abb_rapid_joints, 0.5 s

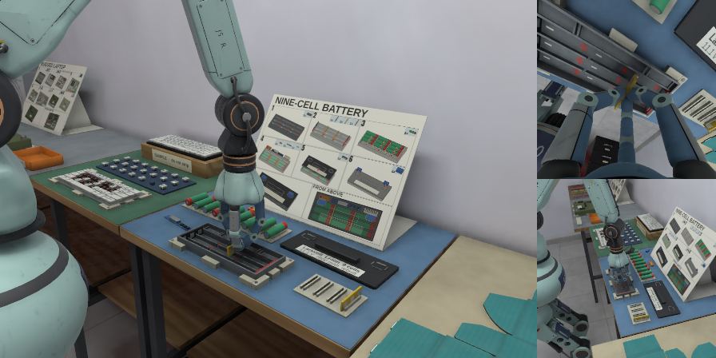R joints 20 28 128 9 16 59, 332 -129 49, 0 0 -100, 5 -100 0, 2, tips 0 -10 147, 7 5 146, -6 5 146. Torso joints 274. Base. Camera -168 -658 442, 69 63 -34, 68 -73 2
MoveAbsJ [19.5,28.1,128.5,9.0,16.0,59.0], vmax, fine, tool0;
g_MoveTo 1.6;
Set_thumb [0.0,-10.3,146.5];
Set_index [6.7,4.8,145.8];
Set_middle [-6.4,4.5,146.1];
Set_torso [274.3];
Set_base [0.0,0.0,0.0];

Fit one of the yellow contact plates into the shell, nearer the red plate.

MoveAbsJ [20.6,29.0,128.0,15.6,16.6,51.0], vmax, fine, tool0;
g_MoveTo 0.0;
Set_thumb [0.0,-1.6,141.9];
Set_index [0.7,-2.2,141.8];
Set_middle [-0.4,-3.5,141.1];
